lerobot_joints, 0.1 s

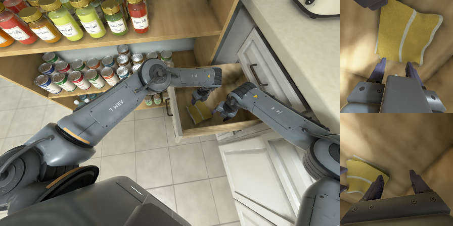R joints 96 9 -128 69 -57 18 -23, 576 -110 514, 0 0 -100, -7 -100 0, 70. L joints 89 -4 -128 46 -60 24 22, 605 53 496, -1 0 -100, -82 57 1, 56. Torso joints 317. Base. Head 31 69. Camera 208 29 1184, 31 19 -93, 52 -85 0
{"right_j1.pos": 95.8, "right_j2.pos": 9.1, "right_j3.pos": -127.6, "right_j4.pos": 69.0, "right_j5.pos": -57.0, "right_j6.pos": 17.8, "right_j7.pos": -22.7, "right_grip.pos": 75, "left_j1.pos": 88.6, "left_j2.pos": -4.3, "left_j3.pos": -127.5, "left_j4.pos": 46.2, "left_j5.pos": -60.4, "left_j6.pos": 24.2, "left_j7.pos": 22.2, "left_grip.pos": 59, "t1.pos": 316.9, "forward.pos": 0.0, "left.pos": 0.0, "turn_left.pos": 0.0, "pan.pos": 31.4, "tilt.pos": 68.8}

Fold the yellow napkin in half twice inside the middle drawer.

{"right_j1.pos": 95.8, "right_j2.pos": 9.1, "right_j3.pos": -127.6, "right_j4.pos": 69.0, "right_j5.pos": -57.0, "right_j6.pos": 17.8, "right_j7.pos": -22.7, "right_grip.pos": 75, "left_j1.pos": 88.8, "left_j2.pos": -4.0, "left_j3.pos": -127.1, "left_j4.pos": 47.1, "left_j5.pos": -61.6, "left_j6.pos": 21.6, "left_j7.pos": 22.2, "left_grip.pos": 59, "t1.pos": 317.0, "forward.pos": 0.0, "left.pos": 0.0, "turn_left.pos": 0.0, "pan.pos": 31.4, "tilt.pos": 68.8}
